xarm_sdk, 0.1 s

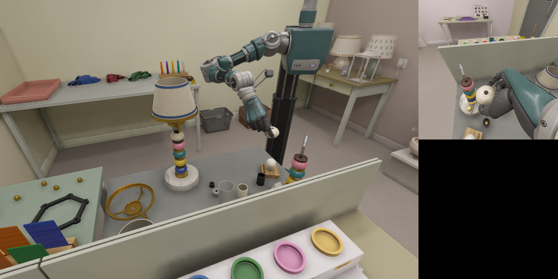R 573 -213 289, 5 57 -82, 100 -9 0, 32, tips 15 15 124, 15 79 126, 6 45 63, -11 42 56, -22 42 51. Base. Camera 1259 -374 659, -85 -9 -52, -9 100 -1
arm.set_servo_cartesian([572.6, -213.0, 289.2, -179.7, -34.8, 84.9])
arm.set_gripper_position(284)
arm.move_thumb(15.3, 14.8, 124.3)
arm.move_index(15.3, 78.6, 125.6)
arm.move_middle(6.4, 45.1, 62.8)
arm.move_ring(-10.5, 42.4, 56.1)
arm.move_little(-21.8, 41.7, 51.1)
base.move(0.0, 0.0, 0.0)

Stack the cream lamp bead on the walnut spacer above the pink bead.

arm.set_servo_cartesian([601.4, -168.8, 325.5, -180.4, -35.2, 85.3])
arm.set_gripper_position(148)
arm.move_thumb(16.6, 36.0, 120.4)
arm.move_index(17.2, 57.9, 121.7)
arm.move_middle(6.4, 45.1, 62.7)
arm.move_ring(-10.8, 42.7, 55.7)
arm.move_little(-20.9, 40.9, 51.7)
base.move(0.1, 0.0, 0.0)
